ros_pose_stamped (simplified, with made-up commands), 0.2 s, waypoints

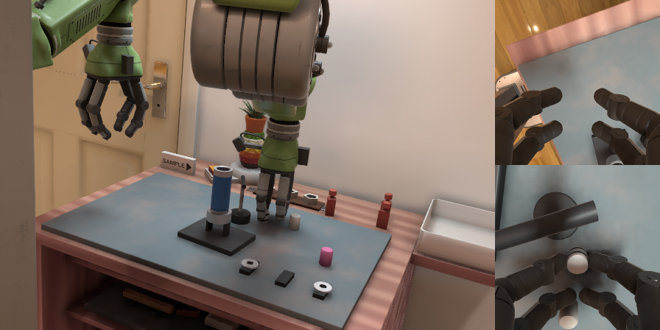R 578 -57 35, 0 0 -100, 98 22 0, 17, tips 18 -16 146, 18 17 146, -18 9 143, -18 -9 143. L 432 210 173, 0 0 -100, 94 -34 0, 30, tips 19 23 146, 18 -23 147, -18 -23 146, -18 23 147. Base. Camera -316 -377 429, 87 37 -31, 42 -90 10
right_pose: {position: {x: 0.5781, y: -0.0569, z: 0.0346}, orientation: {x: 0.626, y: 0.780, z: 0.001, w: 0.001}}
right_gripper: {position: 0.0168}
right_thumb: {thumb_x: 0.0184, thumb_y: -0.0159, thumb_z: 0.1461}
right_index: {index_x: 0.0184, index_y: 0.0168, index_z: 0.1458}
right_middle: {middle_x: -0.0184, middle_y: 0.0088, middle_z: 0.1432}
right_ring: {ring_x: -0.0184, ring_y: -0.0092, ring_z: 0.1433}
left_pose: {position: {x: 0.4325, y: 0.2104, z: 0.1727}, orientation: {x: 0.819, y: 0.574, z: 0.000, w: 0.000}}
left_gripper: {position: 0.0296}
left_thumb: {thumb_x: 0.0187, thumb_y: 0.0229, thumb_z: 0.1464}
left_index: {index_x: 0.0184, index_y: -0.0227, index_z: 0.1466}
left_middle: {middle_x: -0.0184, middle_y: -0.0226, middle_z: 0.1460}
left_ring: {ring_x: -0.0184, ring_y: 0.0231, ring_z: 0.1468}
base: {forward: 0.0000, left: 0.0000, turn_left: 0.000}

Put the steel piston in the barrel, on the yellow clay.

right_pose: {position: {x: 0.5782, y: -0.0574, z: 0.0378}, orientation: {x: 0.626, y: 0.780, z: 0.001, w: 0.001}}
right_gripper: {position: 0.0021}
right_thumb: {thumb_x: 0.0184, thumb_y: -0.0098, thumb_z: 0.1440}
right_index: {index_x: 0.0184, index_y: 0.0079, index_z: 0.1429}
right_middle: {middle_x: -0.0184, middle_y: 0.0071, middle_z: 0.1425}
right_ring: {ring_x: -0.0184, ring_y: -0.0075, ring_z: 0.1426}
left_pose: {position: {x: 0.4322, y: 0.2104, z: 0.1728}, orientation: {x: 0.819, y: 0.574, z: 0.001, w: 0.000}}
left_gripper: {position: 0.0302}
left_thumb: {thumb_x: 0.0187, thumb_y: 0.0237, thumb_z: 0.1469}
left_index: {index_x: 0.0184, index_y: -0.0230, index_z: 0.1467}
left_middle: {middle_x: -0.0184, middle_y: -0.0225, middle_z: 0.1461}
left_ring: {ring_x: -0.0184, ring_y: 0.0223, ring_z: 0.1461}
base: {forward: -0.0002, left: 0.0000, turn_left: 0.000}
